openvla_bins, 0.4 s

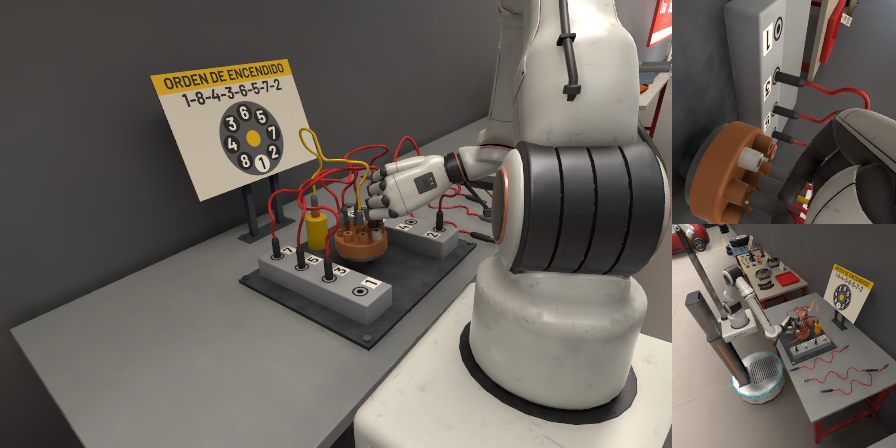R 88 -38 920, -51 13 85, -77 36 -52, 0, tips 24 50 155, 26 77 157, 10 62 91, -14 59 81, -31 59 73. Base. Camera 1328, -7 -90 -43

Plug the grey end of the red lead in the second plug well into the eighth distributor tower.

133 127 127 133 119 146 0 128 128 128 128 127 128 128 129 128 127 129 127 128 128 128 128 128 128
